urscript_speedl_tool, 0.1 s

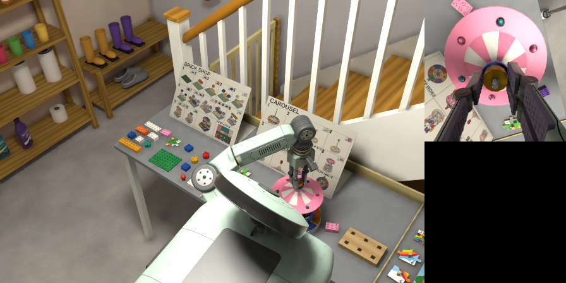R 242 1226 1116, 1 100 -1, -90 0 -44, 32. Base. Camera 1448, -4 67 74, 100 6 0

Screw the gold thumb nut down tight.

speedl(in_tool([0.003, -0.002, 0.000, -0.01, 0.02, 1.28]), a=5)
rq_move(208)
set_base([0.000, 0.000, 0.00])
